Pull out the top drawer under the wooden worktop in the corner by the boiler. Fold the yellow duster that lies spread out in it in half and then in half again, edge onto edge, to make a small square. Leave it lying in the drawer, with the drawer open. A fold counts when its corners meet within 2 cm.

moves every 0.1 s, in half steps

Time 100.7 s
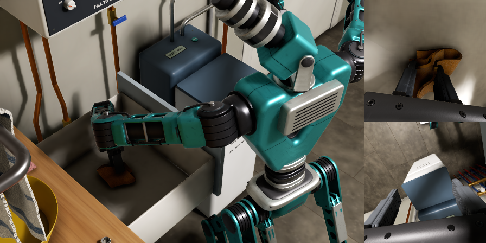C545 R568758603500600500417500445094e640718611 L451848539516594469545465418033e457757496

L500502500504500502500
L500502500508500505503
L498500500514500507500
L498498502521502511504
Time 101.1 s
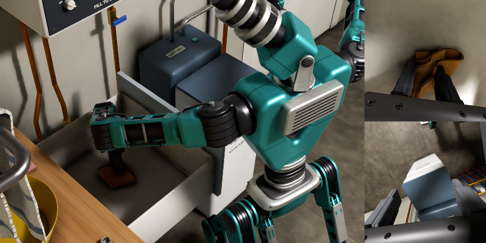C545 R568758603500600500417500445094e640718611 L451848539513596475546472416036e456756492

L498496502525502514500
L498496502527500514510
L496494506527500514500
L495492510527502514516
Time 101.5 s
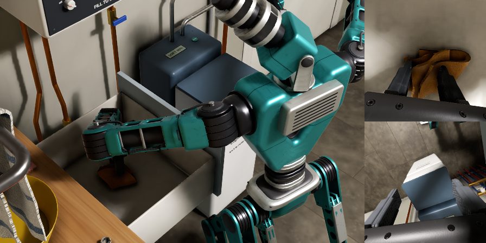C545 R568758603500600500417500445094e640718611 L451847540502600495547494412047e453752481

L495492512527504514500e492482465
L495492512523504512511e496488472
L495492510516502507500e499496480
L498496506510502505500e499494488
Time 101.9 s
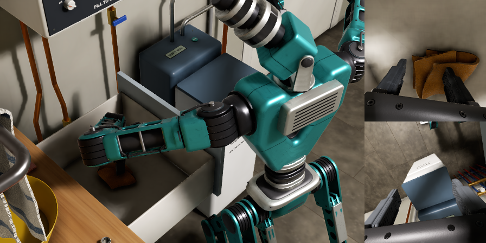C545 R568758603500600500417500445094e640718611 L450845542494599512545513412067e452750475

hold
L500500502502500500500
L500500502
hold
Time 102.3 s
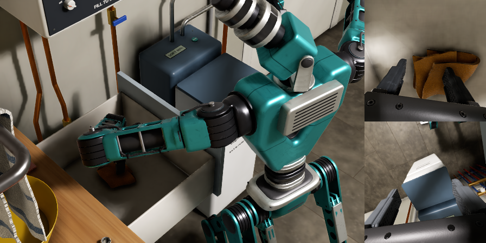C545 R568758603500600500417500445094e640718611 L450845543493599514544516412067e452750474

hold
L498494504496500500500
L495488510494500498497
L495490520496500498496
